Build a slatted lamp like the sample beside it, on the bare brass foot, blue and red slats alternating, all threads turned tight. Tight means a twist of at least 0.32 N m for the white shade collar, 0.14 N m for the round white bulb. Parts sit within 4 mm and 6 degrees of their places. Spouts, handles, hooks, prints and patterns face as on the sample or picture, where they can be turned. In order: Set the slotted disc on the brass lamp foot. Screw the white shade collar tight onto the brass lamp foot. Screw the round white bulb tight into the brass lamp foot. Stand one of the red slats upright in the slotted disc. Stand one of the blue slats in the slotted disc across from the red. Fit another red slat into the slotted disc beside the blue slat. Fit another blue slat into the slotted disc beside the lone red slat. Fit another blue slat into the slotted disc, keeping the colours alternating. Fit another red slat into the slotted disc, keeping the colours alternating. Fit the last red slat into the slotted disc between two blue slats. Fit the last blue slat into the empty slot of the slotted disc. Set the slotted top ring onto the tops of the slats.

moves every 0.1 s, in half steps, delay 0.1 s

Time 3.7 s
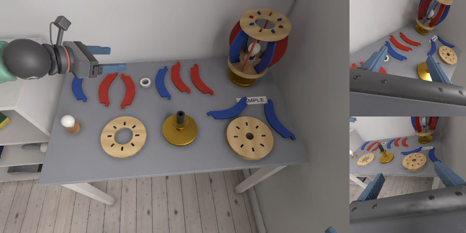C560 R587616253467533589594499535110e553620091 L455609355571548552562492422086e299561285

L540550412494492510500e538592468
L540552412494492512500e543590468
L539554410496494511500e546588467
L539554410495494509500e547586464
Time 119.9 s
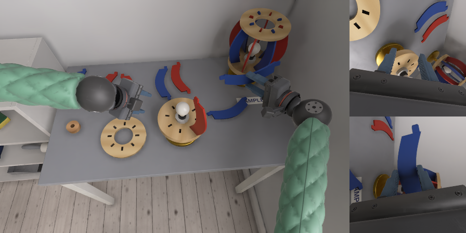C560 R557630358443524578474404510040e542622196 L472641341539581544543442569049e328564309

R466480503522476481500 L479508526511514519500
R466478503522476481500 L479506526512514521500
R466478503524474480500 L479508526512516521500
R469480504522474481500 L479508526510516520500
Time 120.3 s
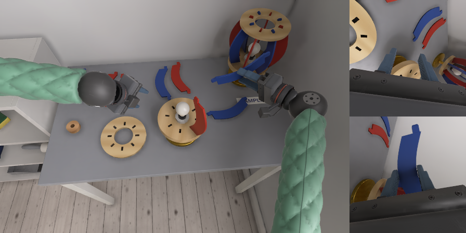C560 R549626359432521571460409489040e542619201 L467644348533582547558444558049e329562311

R468482502522476481500 L479508526510514520500
R466480503522476481500 L479506526511514519500e513488514
R465482501523476482500 L481506525511516519500
R465482501523474482500 L481506525511514519500
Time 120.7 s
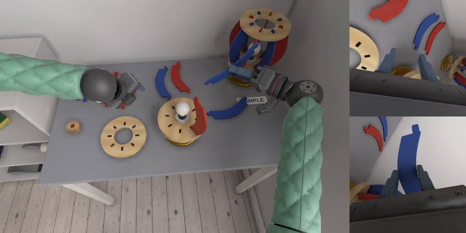C560 R542623361423521560452419466040e543615207 L463646354526583549572449547049e330559313

R464486499522474481500 L481508525511514519500
R464486499522476481500 L479510526511516519500
R465488497522476481500 L481510525511516519500
R463494493522474481500 L481510525511514519500
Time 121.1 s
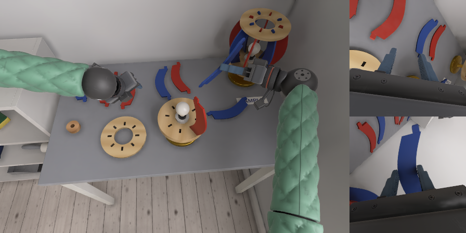C560 R535620362416523549450433445040e544611212 L458648360521582553584457534049e330557314

R465494492524474480500 L483512524511514519500
R463496493524476480500 L482514522511516519500
R464500491522476481500 L482514522511516519500
R463502489522474481500 L482516522511514519500
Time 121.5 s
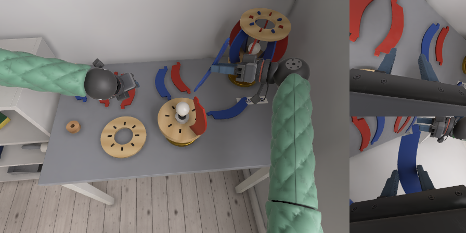C560 R527620361412528538453452426040e544608216 L455652366516580558592467521049e332556315

R466502490522476481500 L485518520511514519500
R467506487522476481500 L487518519511514519500
R466508485522476481500 L487522515511516519500
R468510484522474481500 L489522514511516519500
